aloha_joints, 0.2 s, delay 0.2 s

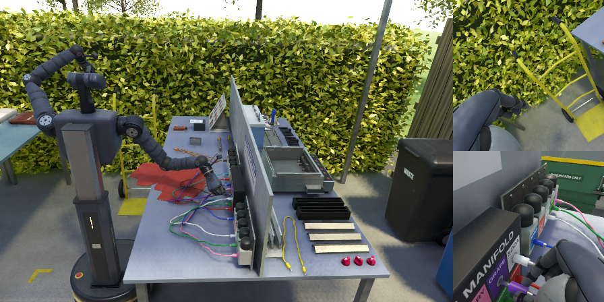R joints 17 25 117 104 145 67 -124, -127 -737 125, 5 -56 -83, -100 -9 0, 1, tips 19 36 124, 16 58 125, 6 45 62, -10 43 55, -22 42 50. L joints 129 33 -82 85 91 -99 52, 530 143 589, 0 0 -100, -100 0 0, 96, tips 15 12 123, 21 -106 124, 4 -106 125, -13 -107 122, -28 -104 102. Torso joints 760. Base. Camera -1493 -630 1081, 89 -7 -45, -6 -100 4
[2.247, 0.575, -1.432, 1.485, 1.584, -1.728, 0.913, 1.00, 0.015, 0.012, 0.123, 0.021, -0.106, 0.124, 0.004, -0.106, 0.125, -0.013, -0.107, 0.122, -0.028, -0.104, 0.102, 0.297, 0.441, 2.039, 1.810, 2.523, 1.170, -2.168, 0.01, 0.019, 0.036, 0.124, 0.016, 0.058, 0.125, 0.006, 0.045, 0.062, -0.010, 0.043, 0.055, -0.022, 0.042, 0.050, 0.760, 0.000, 0.000, 0.000]

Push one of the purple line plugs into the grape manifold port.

[2.248, 0.572, -1.433, 1.483, 1.584, -1.728, 0.914, 1.00, 0.015, 0.012, 0.123, 0.021, -0.106, 0.124, 0.004, -0.106, 0.125, -0.013, -0.107, 0.122, -0.028, -0.104, 0.102, 0.288, 0.460, 2.035, 1.773, 2.520, 1.161, -2.160, 0.00, 0.018, 0.051, 0.119, 0.019, 0.042, 0.119, 0.006, 0.045, 0.062, -0.010, 0.043, 0.056, -0.022, 0.042, 0.050, 0.760, 0.000, 0.000, 0.000]
